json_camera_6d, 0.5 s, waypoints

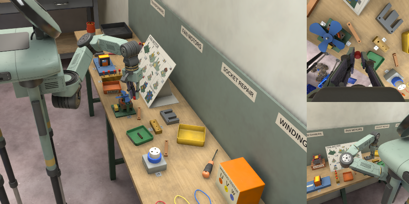R -92 -35 1572, 6 83 56, 86 24 -44, 17. Base. Camera 1037, 3 -81 -58
{"arm": {"position": [-0.092, -0.035, 1.572], "rotation": [0.500, -0.509, 0.701, 0.864, 0.240, -0.442], "gripper": 0.017}, "base": [0.000, 0.000, 0.000]}

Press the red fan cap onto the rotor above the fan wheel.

{"arm": {"position": [-0.142, -0.070, 1.640], "rotation": [0.499, -0.494, 0.712, 0.866, 0.308, -0.394], "gripper": 0.000}, "base": [0.000, 0.000, 0.000]}
